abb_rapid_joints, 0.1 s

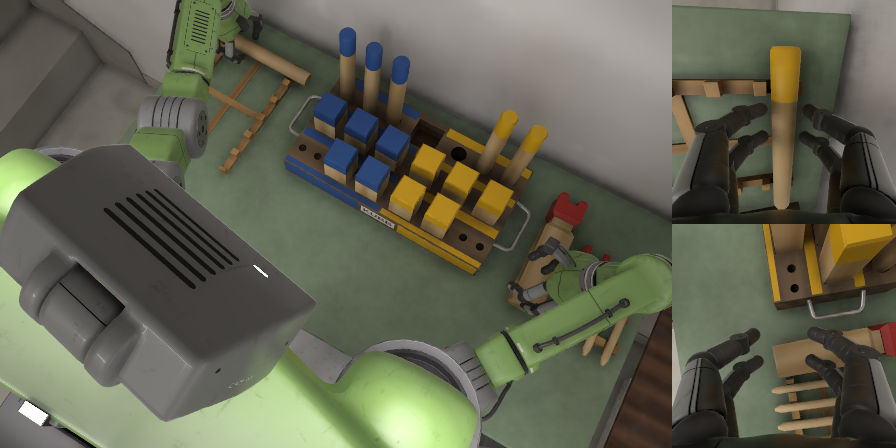R joints 34 -22 83 39 86 -150 45, 428 -316 121, 2 44 -90, 99 -16 -6, 52, tips 18 -34 146, 18 34 146, -18 34 146, -18 -34 146. L joints 25 37 11 45 153 101 -59, 631 431 37, 17 -1 -99, 98 -4 17, 38, tips 18 27 146, 18 -27 146, -18 -26 146, -18 27 146. Torso joints 721. Base. Camera 50 -157 1199, 26 17 -95, 50 -87 -2
T_ROB_R: MoveAbsJ [34.0,-21.6,83.4,39.5,86.0,-149.8,44.9], vmax, fine, tool0;
T_ROB_R: g_MoveTo 51.8;
T_ROB_R: Set_thumb [18.3,-33.8,146.1];
T_ROB_R: Set_index [18.4,34.0,146.2];
T_ROB_R: Set_middle [-18.4,33.8,146.1];
T_ROB_R: Set_ring [-18.4,-33.6,146.1];
T_ROB_L: MoveAbsJ [24.9,37.3,10.8,44.6,153.2,101.0,-58.7], vmax, fine, tool0;
T_ROB_L: g_MoveTo 37.6;
T_ROB_L: Set_thumb [18.5,27.1,146.0];
T_ROB_L: Set_index [18.4,-26.5,146.1];
T_ROB_L: Set_middle [-18.4,-26.3,146.1];
T_ROB_L: Set_ring [-18.4,26.7,146.3];
Set_torso [721.1];
Set_base [0.0,0.0,0.0];

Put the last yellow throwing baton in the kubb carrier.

T_ROB_R: MoveAbsJ [34.1,-21.6,83.4,39.5,86.1,-149.8,44.9], vmax, fine, tool0;
T_ROB_R: g_MoveTo 52.2;
T_ROB_R: Set_thumb [18.3,-33.3,146.1];
T_ROB_R: Set_index [18.4,34.2,146.3];
T_ROB_R: Set_middle [-18.4,34.0,146.1];
T_ROB_R: Set_ring [-18.4,-33.4,146.1];
T_ROB_L: MoveAbsJ [24.9,37.8,9.8,44.0,154.0,99.2,-58.0], vmax, fine, tool0;
T_ROB_L: Set_index [18.4,-26.2,146.0];
T_ROB_L: Set_middle [-18.4,-26.4,146.0];
T_ROB_L: Set_ring [-18.4,26.0,146.2];
Set_base [0.1,-0.2,0.0];
